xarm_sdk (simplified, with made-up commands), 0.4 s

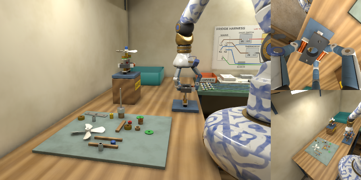R 340 -303 95, -2 -2 -100, 99 17 -2, 62, tips 0 -54 146, 27 17 141, -28 16 144. Base. Camera 211 558 290, 37 -90 -24, -92 -38 -1
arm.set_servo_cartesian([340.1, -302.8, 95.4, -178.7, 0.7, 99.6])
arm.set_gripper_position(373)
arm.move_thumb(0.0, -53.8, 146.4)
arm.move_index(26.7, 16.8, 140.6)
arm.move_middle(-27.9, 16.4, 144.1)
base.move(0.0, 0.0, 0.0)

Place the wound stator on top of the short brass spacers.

arm.set_servo_cartesian([340.5, -303.0, 64.8, -178.7, 0.7, 99.5])
arm.set_gripper_position(284)
arm.move_thumb(0.0, -27.5, 142.4)
arm.move_index(22.7, 1.7, 136.6)
arm.move_middle(-24.8, 1.3, 141.0)
